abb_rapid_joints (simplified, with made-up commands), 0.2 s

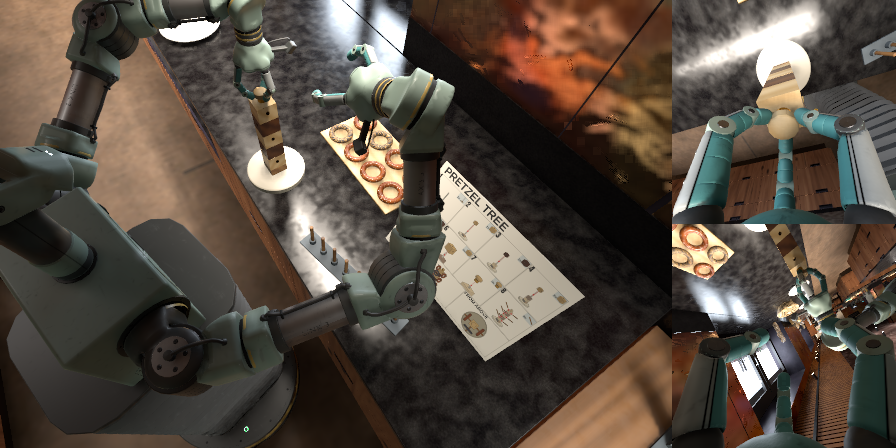R joints 94 32 -40 83 -107 101 108, 565 -85 1410, 27 82 -50, -30 57 77, 75, tips 0 -28 147, 47 27 147, -47 27 147. L joints 121 28 -110 72 -101 115 -91, 567 203 1226, -1 0 -100, -5 -100 0, 28, tips 0 22 145, 18 -13 145, -20 -9 145. Torso joints 446. Base. Camera 130 -457 1888, 37 33 -87, 68 -74 1
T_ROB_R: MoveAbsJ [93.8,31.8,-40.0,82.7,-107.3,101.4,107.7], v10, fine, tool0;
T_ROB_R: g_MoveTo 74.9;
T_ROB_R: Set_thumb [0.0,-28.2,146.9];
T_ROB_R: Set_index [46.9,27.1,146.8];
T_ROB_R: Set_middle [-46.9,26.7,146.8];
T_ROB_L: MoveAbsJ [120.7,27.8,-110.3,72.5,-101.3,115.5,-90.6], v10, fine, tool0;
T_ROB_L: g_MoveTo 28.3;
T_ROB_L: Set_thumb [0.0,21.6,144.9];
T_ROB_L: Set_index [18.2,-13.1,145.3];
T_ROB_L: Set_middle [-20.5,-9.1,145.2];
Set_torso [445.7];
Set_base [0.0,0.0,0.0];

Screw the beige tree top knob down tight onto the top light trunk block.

T_ROB_R: MoveAbsJ [93.7,31.8,-40.0,82.7,-107.3,101.4,107.7], v10, fine, tool0;
T_ROB_R: Set_thumb [0.0,-28.1,147.0];
T_ROB_R: Set_index [47.0,27.2,146.7];
T_ROB_R: Set_middle [-46.8,26.8,146.8];
T_ROB_L: MoveAbsJ [120.5,27.8,-110.1,72.4,-101.3,115.6,-87.3], v10, fine, tool0;
T_ROB_L: g_MoveTo 13.6;
T_ROB_L: Set_thumb [0.0,-0.3,133.1];
T_ROB_L: Set_index [-7.5,9.3,125.3];
T_ROB_L: Set_middle [12.3,1.7,125.2];
Set_base [0.1,-0.1,0.0];
